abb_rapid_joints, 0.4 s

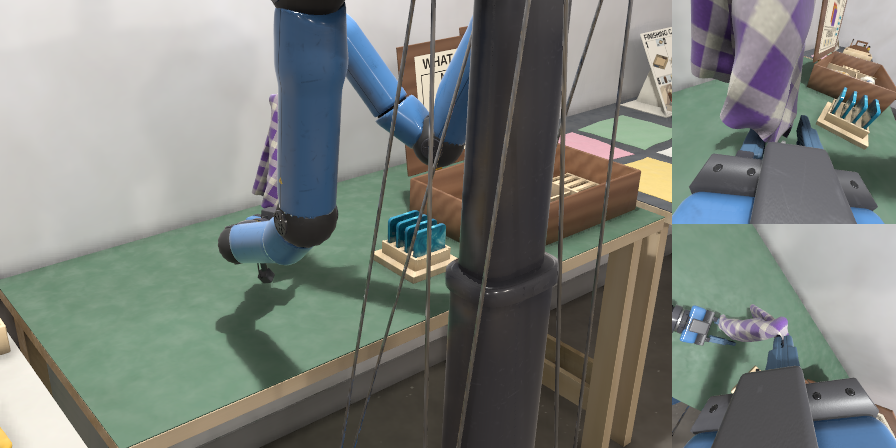R joints -32 15 126 -19 -109 -44, 514 -24 1210, 58 0 -82, 74 -42 52, 2. L joints -5 -2 68 92 -56 -111, 481 -1 935, 46 -86 -21, -88 -47 0, 41. Torso joints 843. Base. Camera -880 863 1678, 74 -53 -42, -59 -81 -1
T_ROB_R: MoveAbsJ [-32.2,15.4,125.9,-19.0,-109.3,-44.4], vmax, fine, tool0;
T_ROB_R: g_MoveTo 2.0;
T_ROB_L: MoveAbsJ [-4.6,-2.1,68.2,91.8,-55.6,-111.3], vmax, fine, tool0;
T_ROB_L: g_MoveTo 41.3;
Set_torso [843.3];
Set_base [0.0,0.0,0.0];

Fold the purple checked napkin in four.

T_ROB_R: g_MoveTo 3.0;
T_ROB_L: MoveAbsJ [-5.0,-1.9,67.9,92.1,-55.1,-111.4], vmax, fine, tool0;
T_ROB_L: g_MoveTo 29.2;
Set_base [0.0,-0.1,0.0];
